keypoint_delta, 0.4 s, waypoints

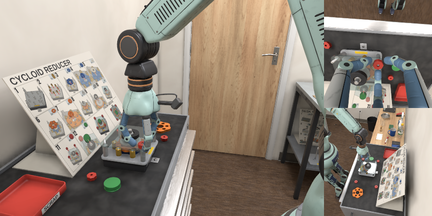R -52 329 576, 0 100 0, -64 0 -77, 32, tips 0 -24 146, 21 12 146, -21 12 146. Base. Camera 1380, 0 37 93, 100 0 0

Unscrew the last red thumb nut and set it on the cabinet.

R500500501523500461476500537t500499500i500500500m499500500
